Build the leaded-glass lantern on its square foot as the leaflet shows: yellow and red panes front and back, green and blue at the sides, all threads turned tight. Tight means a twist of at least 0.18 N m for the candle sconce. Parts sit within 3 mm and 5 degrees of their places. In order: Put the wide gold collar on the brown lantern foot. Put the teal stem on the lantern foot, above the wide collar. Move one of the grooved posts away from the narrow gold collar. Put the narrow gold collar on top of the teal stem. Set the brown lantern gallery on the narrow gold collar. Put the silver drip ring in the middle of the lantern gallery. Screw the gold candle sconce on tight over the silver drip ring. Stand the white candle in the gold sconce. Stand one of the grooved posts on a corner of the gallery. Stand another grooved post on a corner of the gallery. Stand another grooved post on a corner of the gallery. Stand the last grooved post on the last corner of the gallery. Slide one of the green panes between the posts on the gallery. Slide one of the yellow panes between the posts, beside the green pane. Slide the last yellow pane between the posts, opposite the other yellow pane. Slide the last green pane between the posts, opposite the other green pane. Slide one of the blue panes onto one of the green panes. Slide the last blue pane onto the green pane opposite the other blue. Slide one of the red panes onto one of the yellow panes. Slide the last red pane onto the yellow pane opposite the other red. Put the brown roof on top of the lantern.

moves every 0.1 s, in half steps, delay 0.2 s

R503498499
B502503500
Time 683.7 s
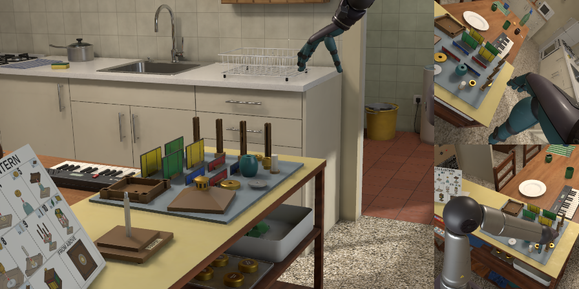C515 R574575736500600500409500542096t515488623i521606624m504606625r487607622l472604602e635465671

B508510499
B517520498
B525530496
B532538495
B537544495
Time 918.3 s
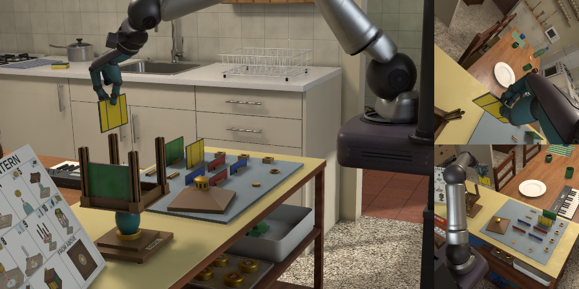C515 R434574629503599515409497541000t515538624i523552625m506552625r490542556l478542551e544499630

R489482384502498501500
R492494399502498501500
R496506425
R498508458
hold
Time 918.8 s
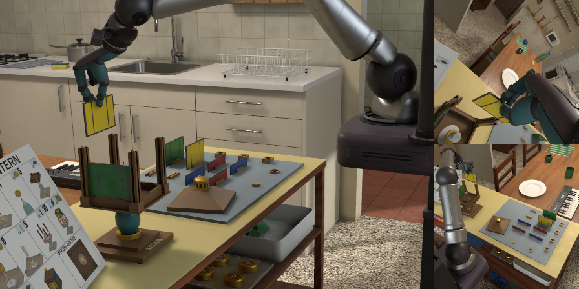C515 R431570604503599516408496540000t515538624i523552625m506552625r490542556l478542551e540505618

hold
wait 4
R505496503
hold
hold
hold
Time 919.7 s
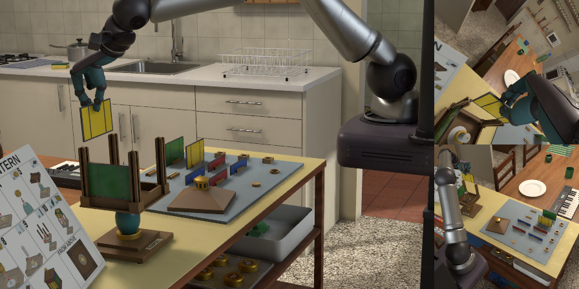C515 R431572600502599515408496540000t515538624i523552625m506552625r490542556l478542551e539507616

hold
R504504500501496503500
R504508500502490505500
R506508501
R503504502
R503506502t501515495i498493497m500491495r500501499
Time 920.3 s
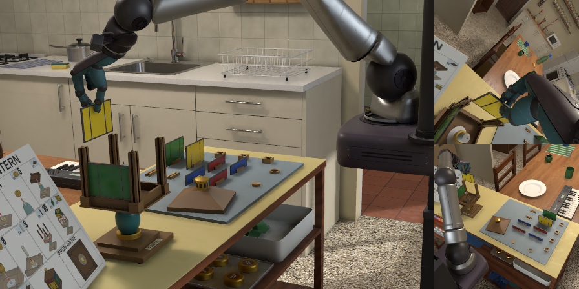C515 R431572600501599516407495538000t515538624i523552625m506552625r490542556l478542551e539506616

R502512501
R504514500
R504514500
R504508500502500501500
hold
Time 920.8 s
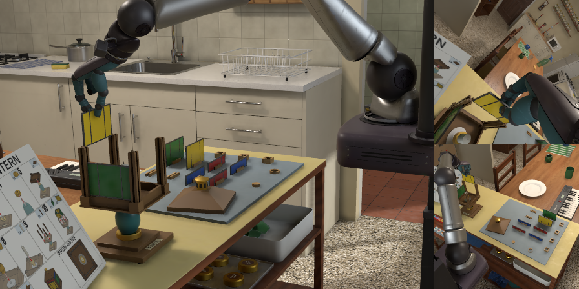C515 R431575600499599516407494536000t515538624i523552625m507552625r490543556l478542550e540506616

R503498502
hold
hold
R503510502
R503526499
R503546499
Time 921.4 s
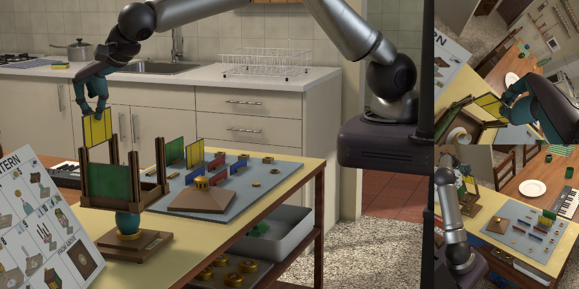C515 R431576600499599517407493536000t515538624i523552625m507552625r490543555l478542550e540506616

R503558499
R503568502
R503570502
R503568502500498500500
R504564500
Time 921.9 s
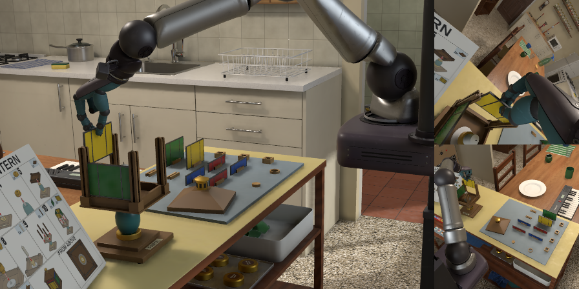C515 R431587600499599517407493536000t515538624i523552625m507552625r490543555l478542550e538508614

R503550502e482522499
R503538502e486518501
R503518502e490512501
Re495506497
hold
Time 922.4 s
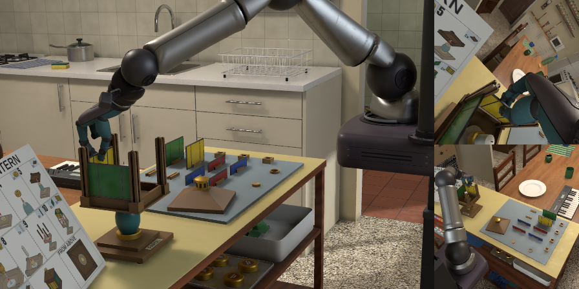C515 R431600600499599517407493535000t515538624i523552625m507552625r490543555l478542550e534513613

hold
Rt501515494i499494497m498491494
Rt500512496i500495498m498493496
Rt500504499i500498500m500498499
Rt500499500i499501500m501501500
R503496502t500497500i500503500m501503500
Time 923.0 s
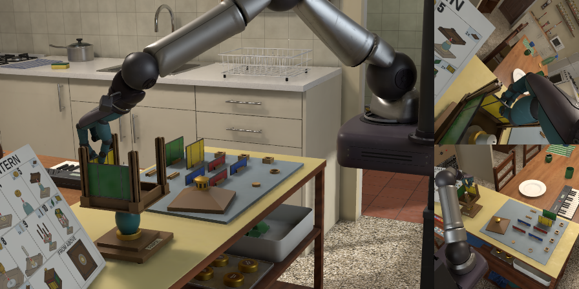C515 R431601600499599517406493535000t515538624i524553625m506552625r490543555l478542550e534513613

R503492502t500495500i500506500m501505500
R504470505t500489500i500511500m500513500r500498504l500498504
R507444513t500493500i500509500m499510500r500499503l500499503
R516422541t500497500i500505500m499506500r500498507l501498506
R527418572498502499500r500499504l500499502
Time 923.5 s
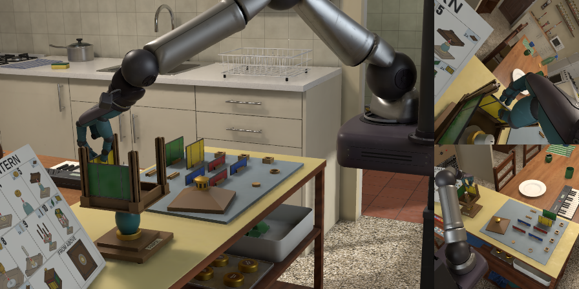C515 R431598601499599517406493535017t515530624i523561626m508562625r490542557l478541552e535512613

R536430600l501498503
R540448614499502497500r500500502l501499503
R542468622499502497500
R545480625499504497500r500500502
R546490628r500500502l500500501
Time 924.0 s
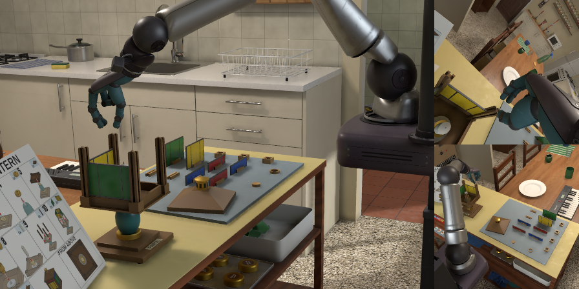C515 R437584619500599516407494536020t515529624i524564626m507565625r490540563l479538558e543501622

R545496630500504500500
R545502630498504499500l500501501
R546508628498504499500r500500501
R546512628499504497500
R544516627
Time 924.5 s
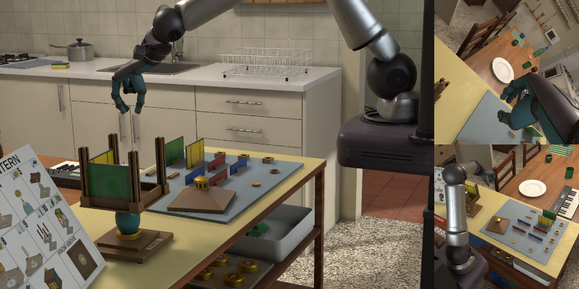C515 R446583647502599515408496538020t515529624i524564626m507565625r490540565l479539559e551493634

R544520627499504497500e516496557
R545522625498504499500
R545526625498504499500
R545530625498504499500
R543534624
